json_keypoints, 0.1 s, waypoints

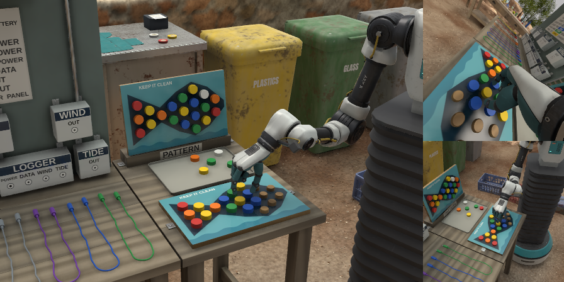R 469 -340 61, 12 -5 -99, 91 -39 13, 25, tips 16 20 125, 15 76 126, 6 43 74, -10 40 66, -21 39 60. Base. Camera 1484 490 850, -65 -62 -44, -69 72 1
{"arm": {"points": [455.1, -334.4, 180.1, 448.2, -331.7, 58.2, 489.7, -349.3, 63.9], "thumb": [16.1, 19.5, 125.2], "index": [15.4, 76.5, 125.6], "middle": [6.1, 43.4, 73.8], "ring": [-9.8, 40.3, 66.1], "little": [-21.4, 38.8, 59.5]}, "base": [0.0, 0.0, 0.000]}

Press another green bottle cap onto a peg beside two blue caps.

{"arm": {"points": [426.0, -399.5, 181.3, 416.1, -392.5, 59.6, 456.1, -417.6, 64.1], "thumb": [15.4, 17.6, 124.5], "index": [15.3, 76.9, 125.6], "middle": [6.1, 43.7, 73.2], "little": [-21.2, 38.7, 59.6]}, "base": [0.1, 0.3, 0.000]}
